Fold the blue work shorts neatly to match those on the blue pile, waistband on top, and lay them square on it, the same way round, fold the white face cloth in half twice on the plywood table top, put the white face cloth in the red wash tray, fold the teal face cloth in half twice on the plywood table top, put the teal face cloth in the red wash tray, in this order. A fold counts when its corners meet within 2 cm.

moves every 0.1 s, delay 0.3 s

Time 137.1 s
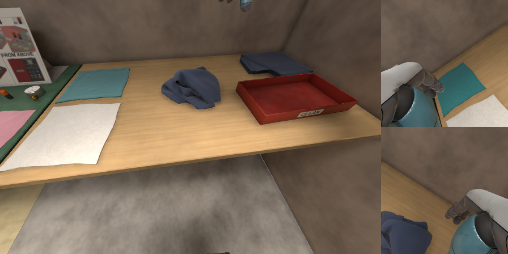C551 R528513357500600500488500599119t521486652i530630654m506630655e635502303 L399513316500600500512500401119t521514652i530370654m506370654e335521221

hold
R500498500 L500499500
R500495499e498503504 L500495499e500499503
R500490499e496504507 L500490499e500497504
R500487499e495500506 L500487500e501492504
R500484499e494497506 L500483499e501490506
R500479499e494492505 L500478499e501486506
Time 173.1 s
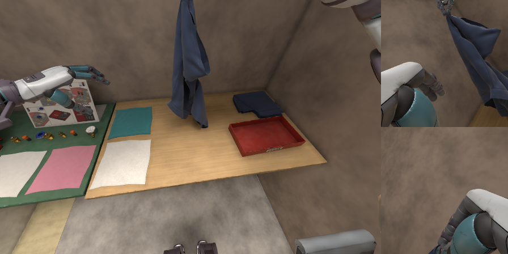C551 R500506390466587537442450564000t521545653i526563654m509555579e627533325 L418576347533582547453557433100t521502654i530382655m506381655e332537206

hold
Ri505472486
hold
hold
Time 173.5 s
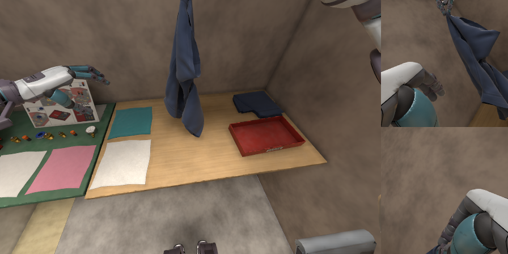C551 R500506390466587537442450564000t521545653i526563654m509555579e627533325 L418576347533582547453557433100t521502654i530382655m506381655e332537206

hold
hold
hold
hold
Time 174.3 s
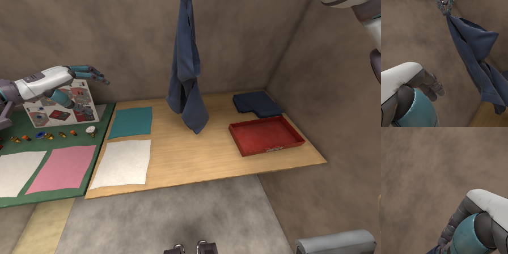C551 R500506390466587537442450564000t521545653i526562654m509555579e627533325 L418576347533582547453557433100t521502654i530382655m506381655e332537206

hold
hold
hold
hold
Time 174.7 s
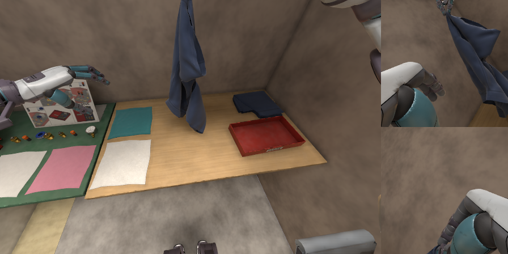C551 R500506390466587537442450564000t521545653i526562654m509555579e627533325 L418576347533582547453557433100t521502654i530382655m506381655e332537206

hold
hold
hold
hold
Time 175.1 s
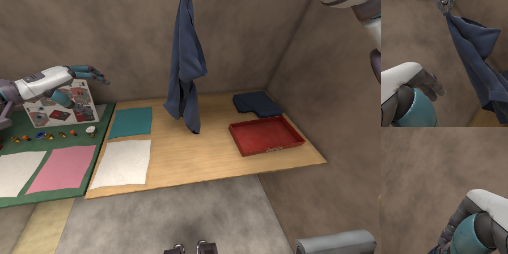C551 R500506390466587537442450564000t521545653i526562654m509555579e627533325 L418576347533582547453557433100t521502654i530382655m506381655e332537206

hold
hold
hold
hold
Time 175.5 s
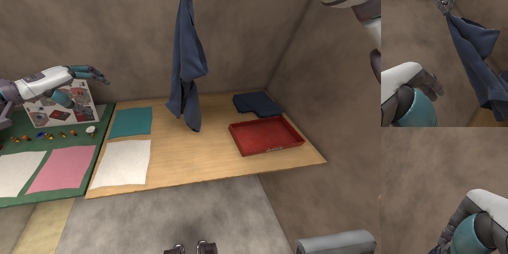C551 R500506390466587537442450564000t521545653i526562654m509555579e627533325 L418576347533582547453557433100t521502654i530382655m506381655e332537206

hold
hold
hold
hold
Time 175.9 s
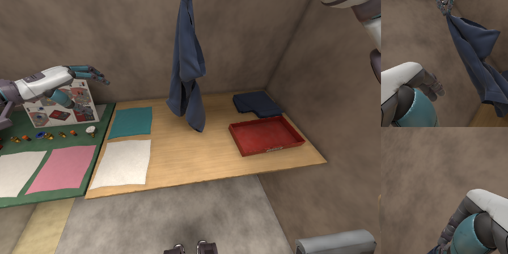C551 R500506390466587537442450564000t521545653i526562654m509555579e627533325 L418576347533582547453557433100t521502654i530382655m506381655e332537206

hold
hold
hold
hold
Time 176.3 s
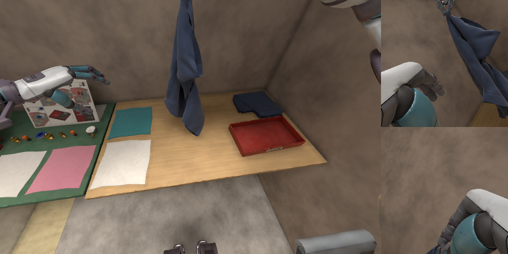C551 R500506390466587537442450564000t521545653i526562654m509555579e627533325 L418576347533582547453557433100t521502654i530382655m506381655e332537206

hold
hold
hold
hold
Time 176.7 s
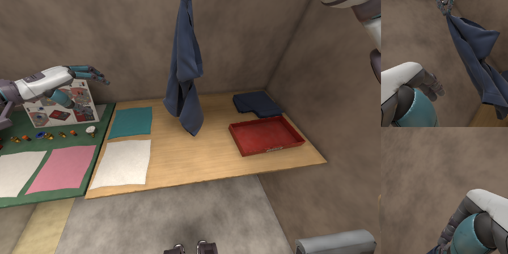C551 R500506390466587537442450564000t521545653i526562654m509555579e627533325 L418576347533582547453557433100t521502654i530382655m506381655e332537206

hold
hold
hold
hold
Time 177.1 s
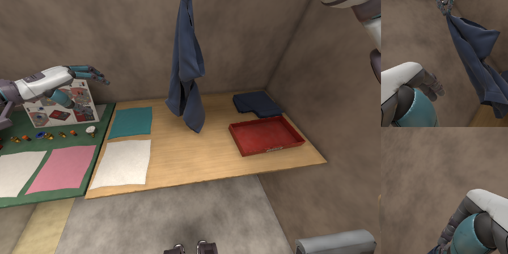C551 R500506390466587537442450564000t521545653i526562654m509555579e627533325 L418576347533582547453557433100t521502654i530382655m506381655e332537206

hold
hold
hold
hold
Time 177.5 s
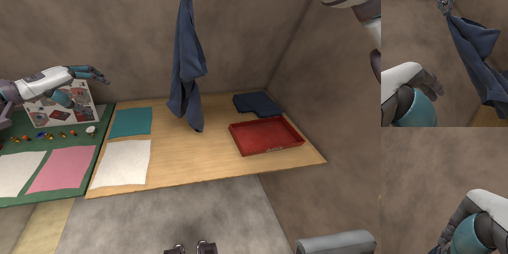C551 R500506390466587537442450564000t521545653i526562654m509555579e627533325 L418576347533582547453557433100t521502654i530382655m506381655e332537206

hold
hold
hold
hold
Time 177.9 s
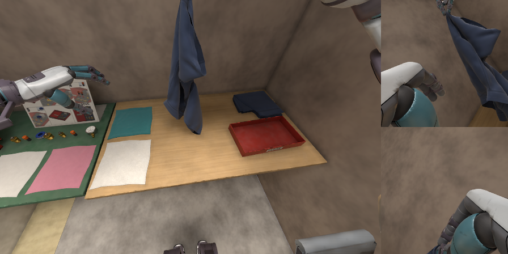C551 R500506390466587537442450564000t521545653i526562654m509555579e627533325 L418576347533582547453557433100t521502654i530382655m506381655e332537206

hold
hold
hold
hold
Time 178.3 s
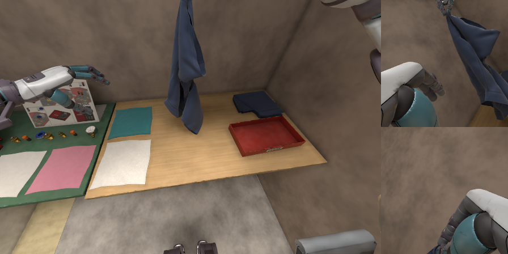C551 R500506390466587537442450564000t521545653i526562654m509555579e627533325 L418576347533582547453557433100t521502654i530382655m506381655e332537206

hold
hold
hold
hold
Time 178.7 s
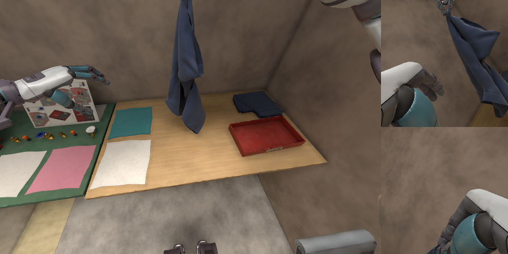C551 R500506390466587537442450564000t521545653i526562654m509555579e627533325 L418576347533582547453557433100t521502654i530382655m506381655e332537206

hold
hold
hold
hold
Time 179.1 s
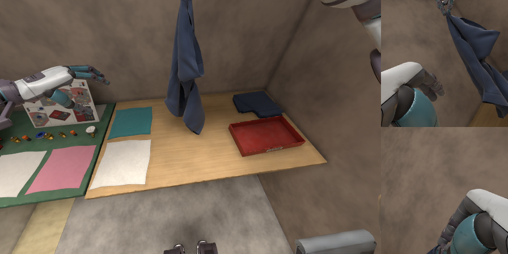C551 R500506390466587537442450564000t521545653i526562654m509555579e627533325 L418576347533582547453557433100t521502654i530382655m506381655e332537206

hold
hold
hold
hold
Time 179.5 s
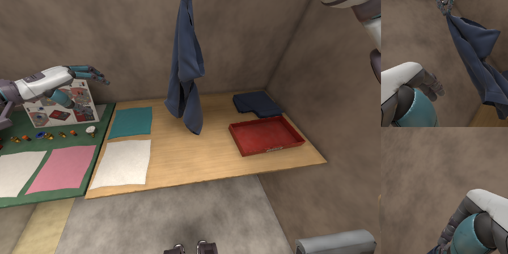C551 R500506390466587537442450564000t521545653i526562654m509555579e627533325 L418576347533582547453557433100t521502654i530382655m506381655e332537206

hold
hold
hold
hold
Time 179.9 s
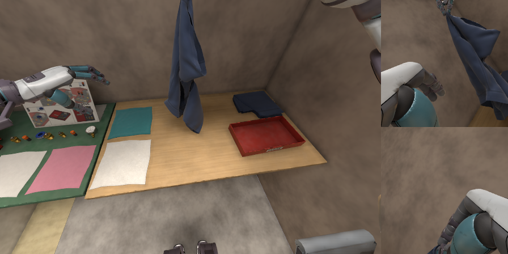C551 R500506390466587537442450564000t521545653i526562654m509555579e627533325 L418576347533582547453557433100t521502654i530382655m506381655e332537206

hold
hold
hold
hold
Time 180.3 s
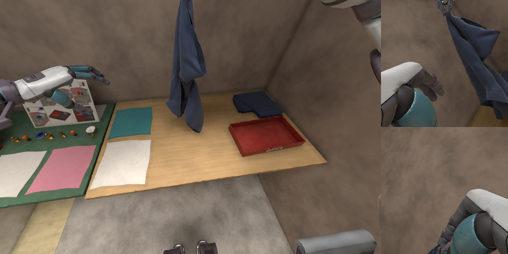C551 R500506390466587537442450564000t521545653i526562654m509555579e627533325 L418576347533582547453557433100t521502654i530382655m506381655e332537206

hold
hold
hold
hold
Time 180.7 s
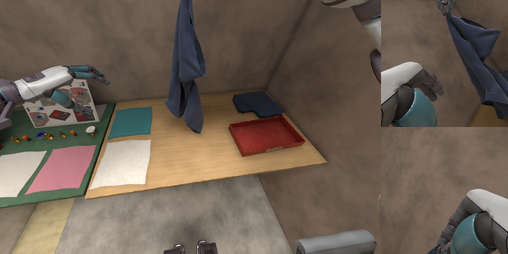C551 R500506390466587537442450564000t521545653i526562654m509555579e627533325 L418576347533582547453557433100t521502654i530382655m506381655e332537206

hold
hold
hold
hold
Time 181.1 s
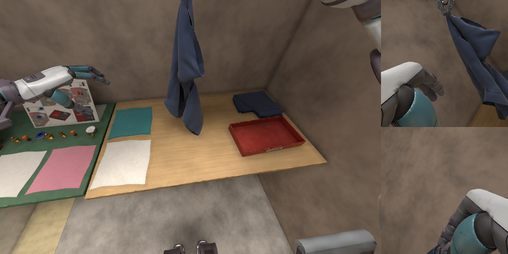C551 R500506390466587537442450564000t521545653i526562654m509555579e627533325 L418576347533582547453557433100t521502654i530382655m506381655e332537206

hold
hold
hold
hold
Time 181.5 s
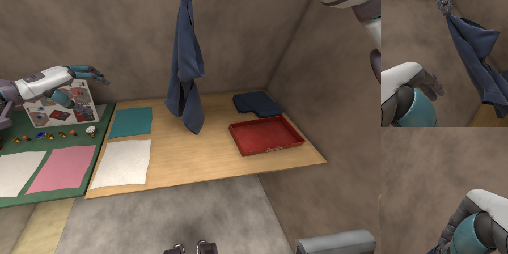C551 R500506390466587537442450564000t521545653i526562654m509555579e627533325 L418576347533582547453557433100t521502654i530382655m506381655e332537206

hold
hold
hold
hold
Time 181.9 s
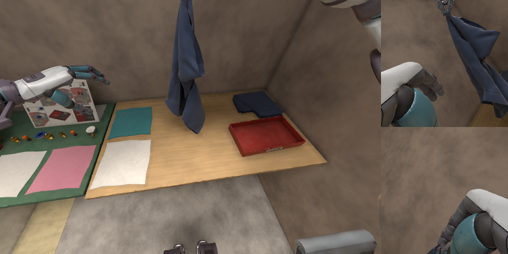C551 R500506390466587537442450564000t521545653i526562654m509555579e627533325 L418576347533582547453557433100t521502654i530382655m506381655e332537206

hold
hold
hold
hold
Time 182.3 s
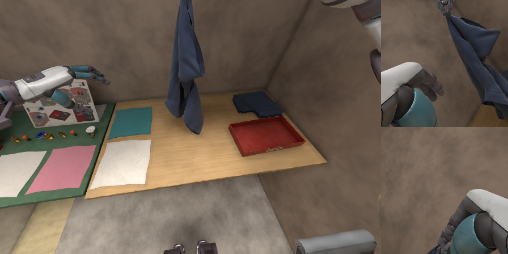C551 R500506390466587537442450564000t521545653i526562654m509555579e627533325 L418576347533582547453557433100t521502654i530382655m506381655e332537206

hold
hold
hold
hold
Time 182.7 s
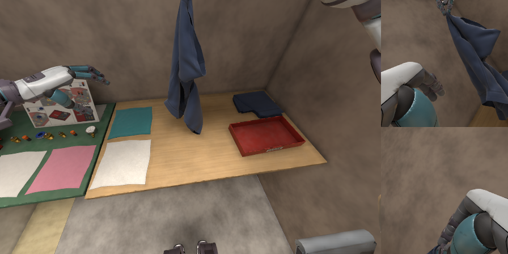C551 R500506390466587537442450564000t521545653i526562654m509555579e627533325 L418576347533582547453557433100t521502654i530382655m506381655e332537206

hold
hold
hold
hold
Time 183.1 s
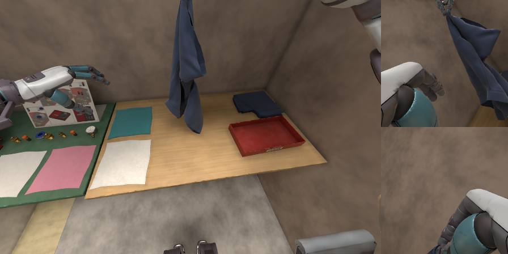C551 R500506390466587537442450564000t521545653i526562654m509555579e627533325 L418576347533582547453557433100t521502654i530382655m506381655e332537206

hold
hold
hold
hold
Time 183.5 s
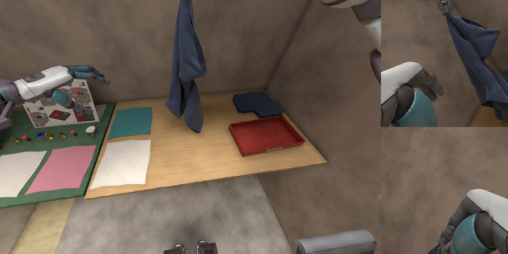C551 R500506390466587537442450564000t521545653i526562654m509555579e627533325 L418576347533582547453557433100t521502654i530382655m506381655e332537206

hold
hold
hold
hold
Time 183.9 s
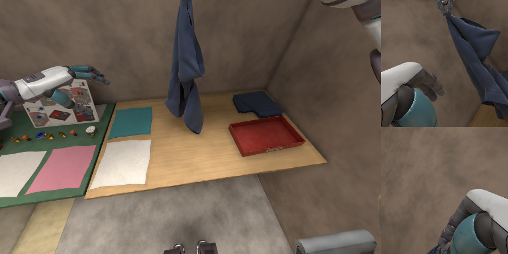C551 R500506390466587537442450564000t521545653i526562654m509555579e627533325 L418576347533582547453557433100t521502654i530382655m506381655e332537206

hold
hold
hold
hold
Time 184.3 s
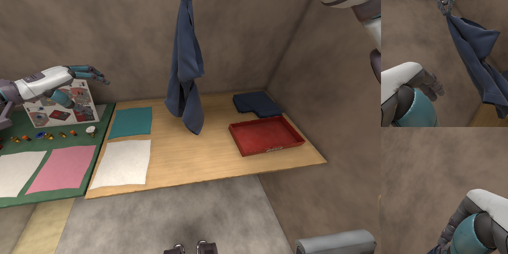C551 R500506390466587537442450564000t521545653i526562654m509555579e627533325 L418576347533582547453557433100t521502654i530382655m506381655e332537206

hold
hold
L502501501502502501500t500501500
L504502501504504502500t500497500i500503500m500504500
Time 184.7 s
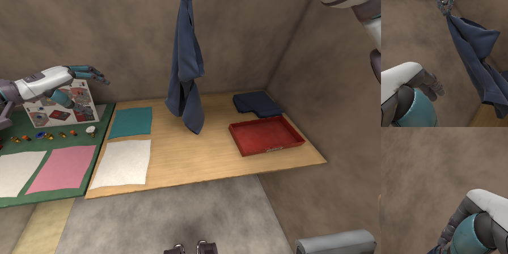C551 R500506390466587537442450564000t521545653i526562654m509555579e627533325 L418576347533582547453557433100t521502654i530382655m506381655e332537206

L506504502507507503500i500504500m500505500
L508505503509509504500i500504500
L509506504510510504500t500501500i500499500m499500500
L510506505511511504500t500493501i500504501m500502500
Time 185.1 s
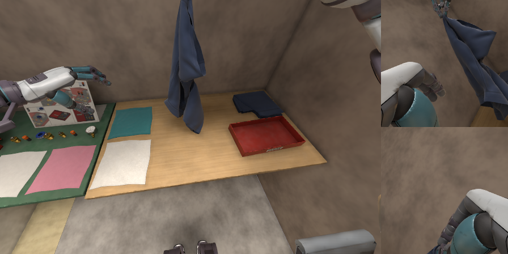C551 R500506390466587537442450564000t521545653i526562654m509555579e627533325 L419577348533581549449559438097t521501654i530384655m506384655e332538207

L510506505512512505500t500499500i500501500m500501500
L511506505512512505500t500496500i500503500m500502500
L511506504512512505500t500487500i500509500m500505499
L511506504512512505500t500503500i500499500m500499500
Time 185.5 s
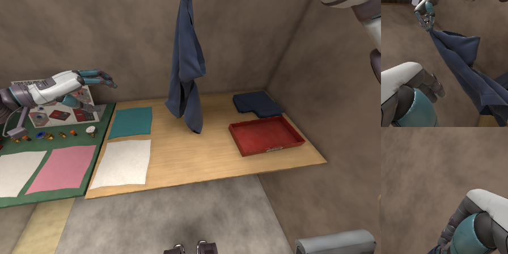C551 R500506390466587537442450564000t521545653i526562654m509555579e627533325 L424579350536575556437564456090t522497654i530387655m506386655e332544210

L510506505512512505500t500504499m500498500e503532513
L510507505512513505500e505539515
L510508505512512505500e507541515
L511507505512512505500e509542516
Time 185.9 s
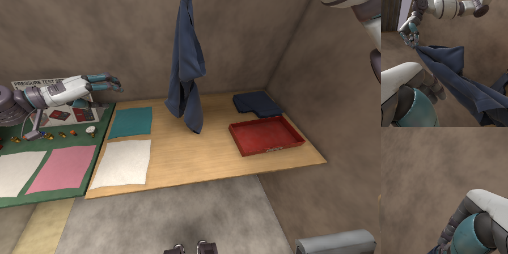C551 R500506390466587537442450564000t521545653i526562654m509555579e627533325 L429581352541567562426564480083t522493654i530390655m506388654e332553216

L510506505511512505500e511542517
R501499499 L510508505511512506500e512538519
L510507505512512506500e512531520
L510506506512512505500e511526520
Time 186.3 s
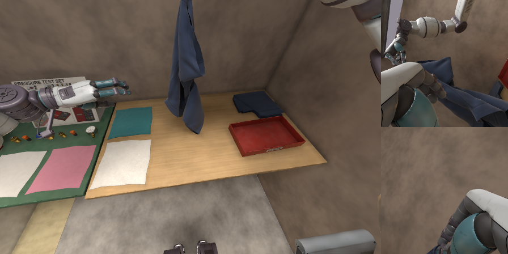C551 R500506390466586537442450564000t521545653i526562654m509555579e627533325 L434584354549559565420560506090t521497653i530387655m506387654e335570222

L511506506511512505500
L511507506511512505500
L510506506512511505500
L511507505511512505500
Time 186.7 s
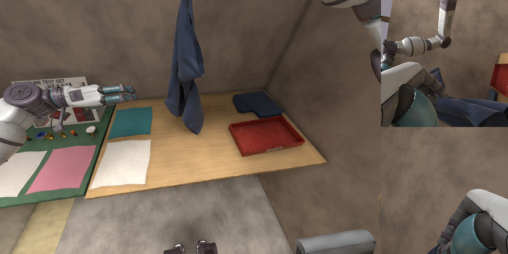C551 R500506390466587537442450564000t521545653i526562654m509555579e627533325 L438587357556551565419550530090t521497653i530387655m506387654e340584230

L511507505511512506500
L510506506511512506500
L510506506511512505500e511509523
L511506506512511505500e511507523
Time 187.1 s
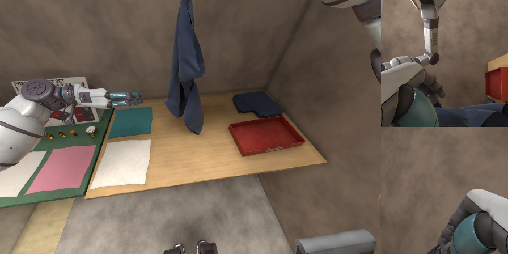C551 R500506389467587537442450564000t521545653i526562654m509555579e627533325 L443589359564544563423537552090t521497653i530387655m506387654e346593240

L511507506512511506500e512507523
L510506506511512506500e513506523
L510505506510511505500e512504522
L509505505509510504500e510503519
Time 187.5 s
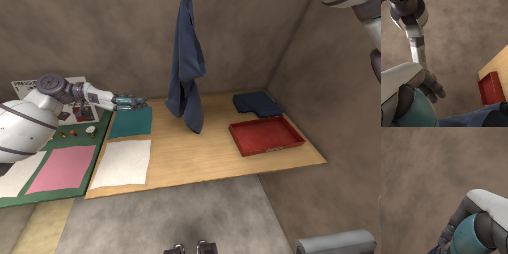C551 R500506389467587537442450564000t521545653i526562654m509555579e627533325 L448591361571538559432520570090t521497653i530387655m506387654e351598249

L507505504508508504500
L505502503506505503500
L503501501503503502500
hold
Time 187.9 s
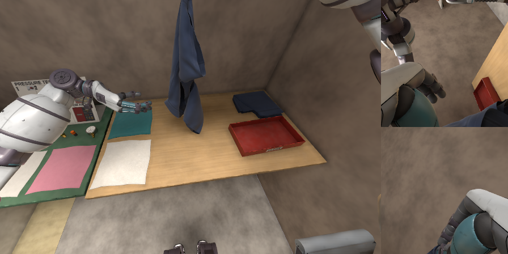C551 R500507390467587537442450564000t521545653i526562654m509555579e627533325 L452594364578535552443505582090t521497653i530387655m506387654e356601259

hold
hold
hold
hold
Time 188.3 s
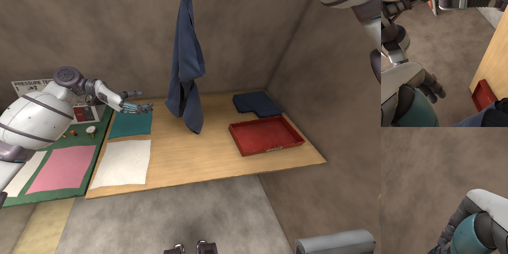C551 R500506390466587537442450564000t521545653i526562654m509555579e627533325 L453594364579534550446500584090t521497653i530387655m506387654e358601262

hold
hold
hold
hold
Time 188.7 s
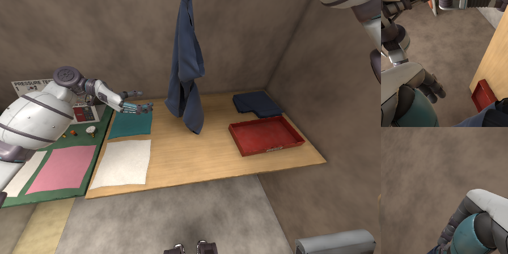C551 R500506390466587537442450564000t521545653i526562654m509555579e627533325 L453594364579534550446500584090t521497653i530387655m506387654e357601262

hold
L501502504500501500500t500496500i500501499m500503500
L502505508500503499500t500492500i500505499m500507500
L504508513500506499500t500489500i500508500m500510500
L506511517500507499500t500495500m500505500
L509512520500508499500t500496500i500506500m500505500
L511513520500509499500t500501500i501500500m500501500
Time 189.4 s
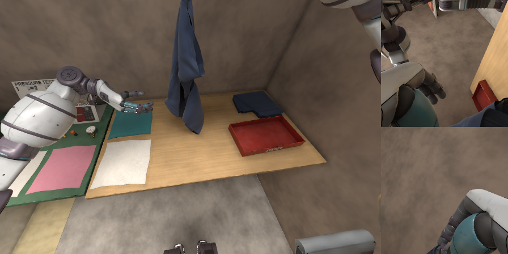C551 R500506390467587537442450564000t521545653i526562654m509555579e627533325 L454596366581534548449500586081t522492653i530390654m506391654e359602264

L513512518501509500500t500493500i500504500m500503500
L515512517501509500500t500499500i500502500m500501500e522499529
L516511515500509499500t500497500i500503500m500502500e522498528
L518511513500509499500t500501500i500501500
